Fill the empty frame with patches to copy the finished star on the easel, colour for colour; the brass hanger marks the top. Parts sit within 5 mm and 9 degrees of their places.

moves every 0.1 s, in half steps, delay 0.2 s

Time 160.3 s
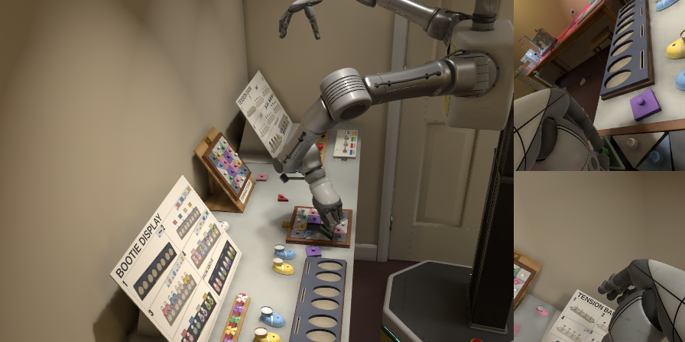C528 R536590665495600502406495533104t509490633i525612635m507613635r489613631e608565727 L547709549518598502462505593000t518461622i519438624m507453575r489456567e553596525

L502514501500498500500
L502516501
L502514501
L503510499
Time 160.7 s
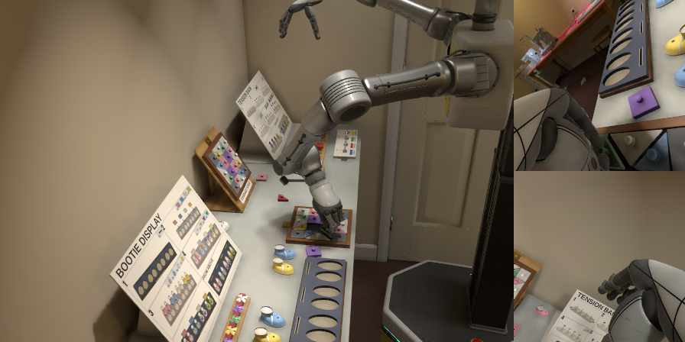C528 R536590665495600502406495533104t509490633i525612635m507613635r489613631e608565727 L547712549518598502462506592000t518461622i519438624m507453575r489456567e553598525

L503508497
L502506494
L502504494
L503502497
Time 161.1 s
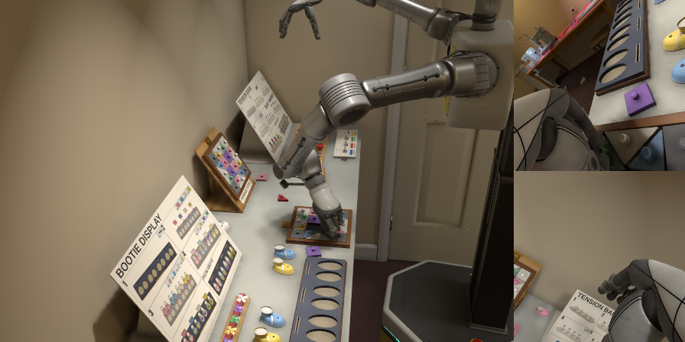C528 R536590665495600502406495533104t509490633i525612635m507613635r489613631e608565727 L547715548518598502462506592000t518461622i519438624m507453575r489456567e553600526

hold
hold
L503498499t500498500
Lt500499500i500501500
Lt500501500i500499500
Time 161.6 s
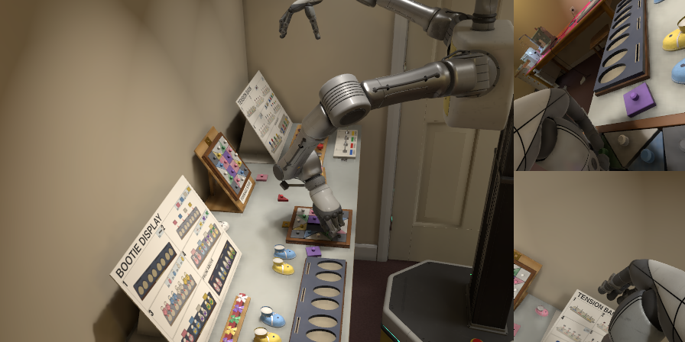C528 R536590665495600502406495533104t509490633i525612635m507613635r489613631e608565727 L547715547518598502462506592000t518462622i519438624m507453575r489456567e553600525

hold
Lt500501500i500499500
L502494501t500501500i500498500
L502478501t499503500i499496500
L499460497499496502500t499507500i499492500m500500502r500500501
L485458478498482506500t499507500i499492500r500501503
